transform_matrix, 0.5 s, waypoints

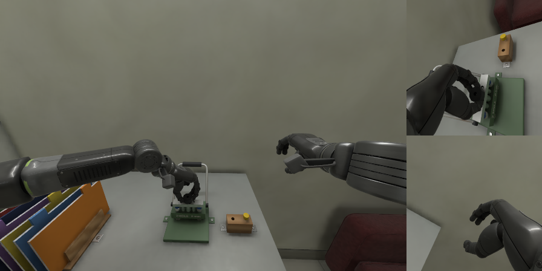R 542 -232 273, 56 -3 -83, 83 -2 56, 42, tips 15 18 124, 24 76 125, 6 75 125, -10 40 66, -21 39 60. L 554 69 113, 1 1 -100, -59 81 0, 23, tips 13 -28 124, 25 -67 125, 5 -66 124, -10 -43 56, -22 -42 51. Base. Camera 189 3 486, 93 2 -36, 2 -100 0
right matrix: 0.034 0.830 0.557 0.542 0.999 -0.024 -0.025 -0.232 -0.008 0.557 -0.830 0.273; gripper: 0.042; thumb: 0.015 0.018 0.124; index: 0.024 0.076 0.125; middle: 0.006 0.075 0.125; ring: -0.010 0.040 0.066; little: -0.021 0.039 0.060
left matrix: -0.808 -0.590 0.009 0.554 -0.590 0.808 0.009 0.069 -0.013 0.002 -1.000 0.113; gripper: 0.023; thumb: 0.013 -0.028 0.124; index: 0.025 -0.067 0.125; middle: 0.005 -0.066 0.124; ring: -0.010 -0.043 0.056; little: -0.022 -0.042 0.051
base: 0.000 0.000 0.000

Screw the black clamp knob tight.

right matrix: 0.034 0.830 0.557 0.541 0.999 -0.024 -0.024 -0.233 -0.007 0.558 -0.830 0.274; middle: 0.006 0.076 0.125
left matrix: -0.827 -0.562 -0.010 0.551 -0.562 0.827 0.006 0.067 0.005 0.011 -1.000 0.113; gripper: 0.033; thumb: 0.014 -0.023 0.124; index: 0.024 -0.074 0.125; middle: 0.005 -0.072 0.125; ring: -0.010 -0.042 0.056; little: -0.021 -0.042 0.051
